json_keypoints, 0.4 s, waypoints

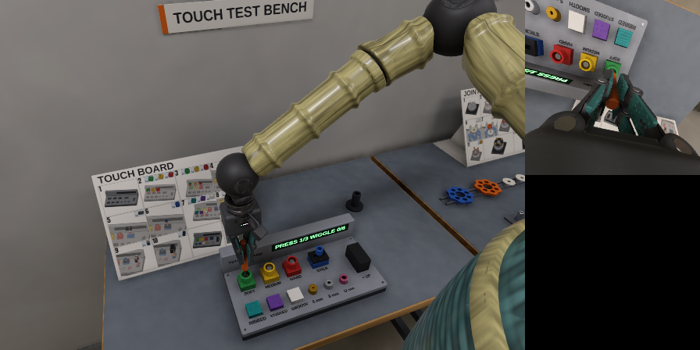R 571 179 167, 0 0 -100, -4 100 0, 11. Base. Camera 52 279 799, 76 -22 -61, -29 -96 -1
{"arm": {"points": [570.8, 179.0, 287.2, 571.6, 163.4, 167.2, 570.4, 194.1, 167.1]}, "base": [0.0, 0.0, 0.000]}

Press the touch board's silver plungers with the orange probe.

{"arm": {"points": [571.3, 177.3, 301.1, 571.9, 166.8, 181.2, 571.1, 186.8, 181.1]}}
